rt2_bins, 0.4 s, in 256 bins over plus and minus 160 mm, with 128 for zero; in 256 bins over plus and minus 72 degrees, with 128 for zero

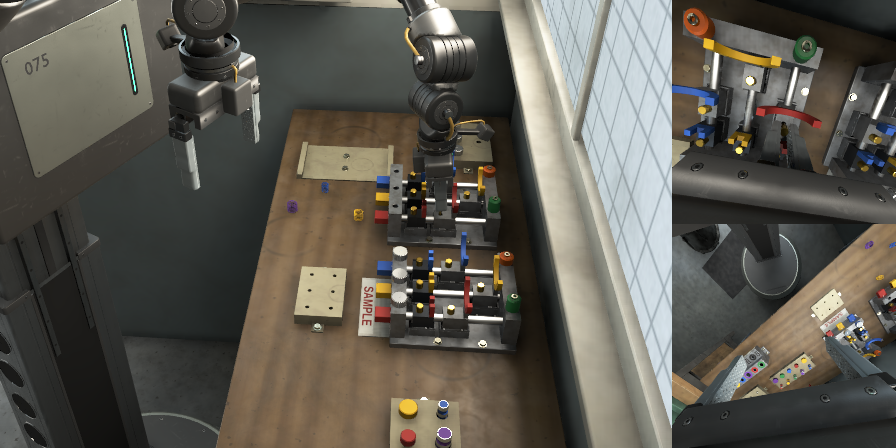R 312 42 406, 0 0 -100, 0 100 0, 110. L 423 496 84, 11 6 -99, 47 -88 0, 11. Base. Camera 875 -577 964, -42 65 -63, 84 54 0

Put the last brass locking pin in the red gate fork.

0 128 128 128 128 128 128 0 128 128 116 128 128 128 255 128 128 128
